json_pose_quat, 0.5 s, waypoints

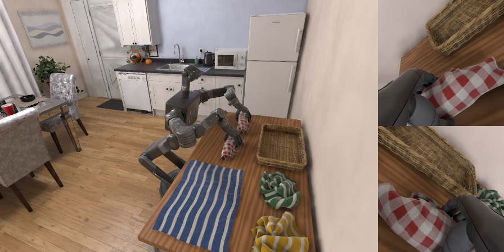R 456 -175 918, 0 0 -100, 100 -7 0, 72, tips 16 -8 124, 21 79 125, 4 78 125, -13 76 122, -28 90 109. L 456 165 918, 0 0 -100, -100 -5 0, 69, tips 16 -11 125, 21 -98 126, 4 -93 125, -12 -90 122, -28 -92 108. Base. Camera 658 -1309 1674, -36 80 -48, 92 38 -6
{"right": {"position": [0.456, -0.175, 0.918], "rotation": [0.001, -0.730, -0.684, -0.001], "gripper": 0.072, "thumb": [0.016, -0.008, 0.124], "index": [0.021, 0.079, 0.125], "middle": [0.004, 0.078, 0.125], "ring": [-0.013, 0.076, 0.122], "little": [-0.028, 0.090, 0.109]}, "left": {"position": [0.456, 0.165, 0.918], "rotation": [0.001, -0.726, 0.688, 0.001], "gripper": 0.069, "thumb": [0.016, -0.011, 0.125], "index": [0.021, -0.098, 0.126], "middle": [0.004, -0.093, 0.125], "ring": [-0.012, -0.090, 0.122], "little": [-0.028, -0.092, 0.108]}, "base": [0.000, 0.000, 0.000]}

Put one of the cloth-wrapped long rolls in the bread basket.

{"right": {"position": [0.455, -0.174, 0.918], "gripper": 0.057, "thumb": [0.015, 0.004, 0.126], "index": [0.021, 0.072, 0.124], "middle": [0.004, 0.077, 0.125], "ring": [-0.013, 0.073, 0.122]}, "left": {"position": [0.456, 0.166, 0.918], "gripper": 0.054, "thumb": [0.016, -0.018, 0.124], "middle": [0.005, -0.086, 0.125]}, "base": [0.009, -0.015, -0.001]}
